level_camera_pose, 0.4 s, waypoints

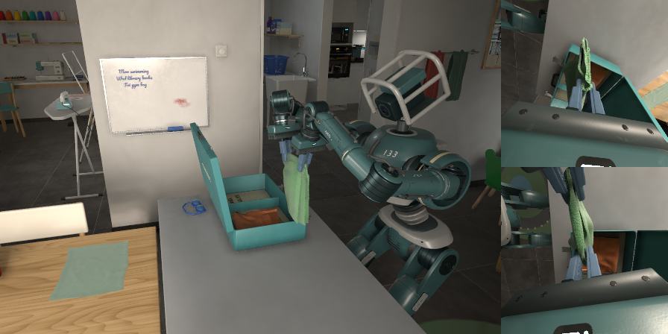R 131 435 1216, 12 97 -23, -88 0 -48, 9. L 175 439 1127, -13 97 22, -87 0 -49, 10. Base. Camera 1550, 0 36 93, 100 0 0
R533609554512597477412500452009 L544610532487597522413500451010 B500500500

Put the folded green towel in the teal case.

R533609554512597477412500452007 L544610532487597522413499451008 B498433475
